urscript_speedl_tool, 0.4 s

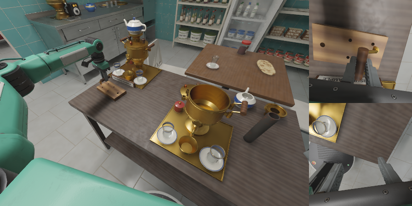R 386 273 104, 0 100 0, 100 0 -1, 70. L -317 461 663, -1 100 1, -79 -1 62, 19. Base. Head 15 46. Camera 1275, 0 72 69, 100 0 0

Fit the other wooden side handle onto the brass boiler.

speedl(in_tool([0.000, 0.000, -0.004, 0.00, 0.00, 0.00]), a=5) # right
rq_move(92) # right
speedl(in_tool([0.000, 0.000, -0.012, 0.00, 0.00, 0.00]), a=5) # left
rq_move(237) # left
set_base([0.000, 0.000, 0.000])
set_head([0.00, 0.00])
